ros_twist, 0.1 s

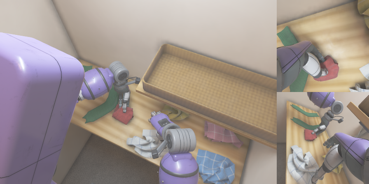R 380 -131 963, 0 0 -100, 65 76 0, 96, tips 15 -12 123, 21 106 124, 4 107 125, -13 107 122. L 461 71 837, -69 -28 -67, -62 -25 74, 20, tips 14 -29 124, 20 -64 125, 4 -64 125, -13 -63 121. Base. Camera 132 -212 1748, 42 26 -87, 44 -90 -5

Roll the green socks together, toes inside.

right_twist: {linear: {x: 0.000, y: 0.000, z: 0.000}, angular: {x: 0.00, y: 0.00, z: 0.00}}
right_gripper: {position: 0.096}
right_thumb: {thumb_x: 0.000, thumb_y: 0.000, thumb_z: 0.000}
right_index: {index_x: 0.000, index_y: 0.000, index_z: 0.000}
right_middle: {middle_x: 0.000, middle_y: 0.000, middle_z: 0.000}
right_ring: {ring_x: 0.000, ring_y: 0.000, ring_z: 0.000}
left_twist: {linear: {x: 0.022, y: 0.004, z: 0.009}, angular: {x: 0.04, y: -0.09, z: 0.00}}
left_gripper: {position: 0.024}
left_thumb: {thumb_x: 0.000, thumb_y: 0.000, thumb_z: 0.000}
left_index: {index_x: 0.008, index_y: -0.009, index_z: 0.007}
left_middle: {middle_x: 0.000, middle_y: 0.000, middle_z: 0.000}
left_ring: {ring_x: 0.000, ring_y: -0.016, ring_z: 0.000}
cmd_vel: {linear: {x: 0.000, y: 0.000}, angular: {z: 0.00}}
